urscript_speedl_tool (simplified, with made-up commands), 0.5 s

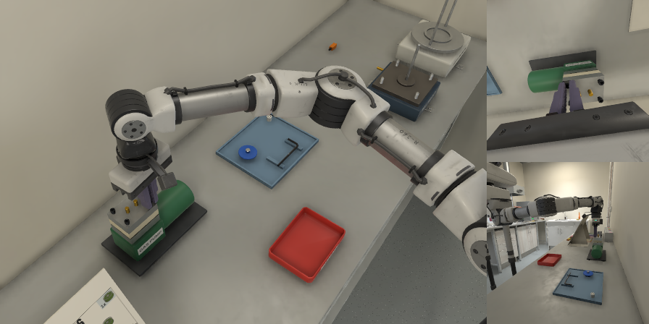R -166 720 532, 1 100 0, -55 1 -83, 8. Base. Camera 866, 2 75 66, 100 -3 0

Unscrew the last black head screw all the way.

speedl(in_tool([0.000, 0.000, 0.000, 0.01, -0.01, -1.13]), a=5)
rq_move(255)
set_base([0.000, 0.000, 0.000])
